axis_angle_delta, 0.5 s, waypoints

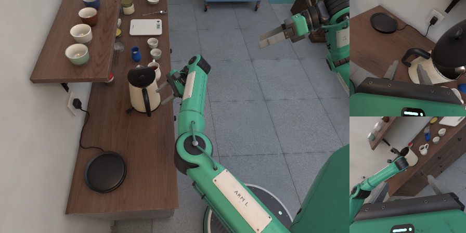R 535 -266 447, 62 49 -61, 28 -87 -40, 110. L 762 9 187, 40 63 -67, 90 -39 17, 53. Camera 390 357 885, 32 -39 -86, -74 -67 2

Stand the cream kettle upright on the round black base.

right position: 0.0 0.0 0.0; rotation: -0.60 -0.78 -0.17 0.1
left position: 3.8 6.8 -6.8
